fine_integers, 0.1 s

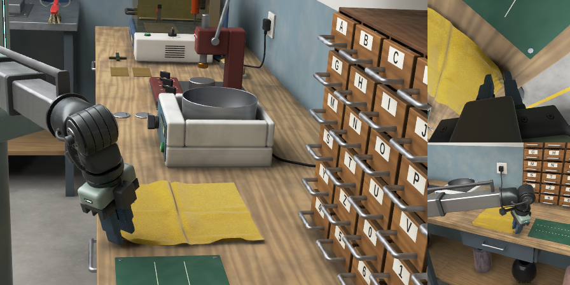R 872 -276 23, -2 33 -94, 3 -94 -33, 22. Camera 1642 -1113 595, -54 77 -33, 81 59 6
87189,-27645,2278,-28025,-456,169,2207

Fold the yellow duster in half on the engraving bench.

87192,-28945,3757,-28844,-478,95,2207
